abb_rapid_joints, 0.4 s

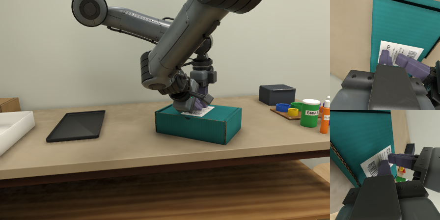R joints -13 -1 -57 67 52 -8 -72, 325 3 88, 83 0 -56, 56 -1 83, 0. L joints 12 4 -46 72 -30 -73 -16, 371 2 87, 6 0 -100, -100 0 -6, 0. Torso joints 713. Base. Camera -427 -346 317, 81 52 -28, 53 -85 -4
T_ROB_R: MoveAbsJ [-13.2,-1.2,-56.8,67.2,52.2,-7.8,-71.8], vmax, fine, tool0;
T_ROB_R: g_MoveTo 0.0;
T_ROB_L: MoveAbsJ [11.6,4.3,-45.6,72.3,-30.3,-72.5,-15.7], vmax, fine, tool0;
T_ROB_L: g_MoveTo 0.0;
Set_torso [713.3];
Set_base [0.0,0.0,0.0];

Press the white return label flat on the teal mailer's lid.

T_ROB_R: MoveAbsJ [-17.5,-0.4,-58.6,68.4,54.8,-5.8,-72.0], vmax, fine, tool0;
T_ROB_L: MoveAbsJ [11.8,4.7,-46.8,71.9,-29.1,-71.7,-15.3], vmax, fine, tool0;
T_ROB_L: g_MoveTo 0.1;
Set_torso [712.2];
Set_base [0.1,0.0,0.0];
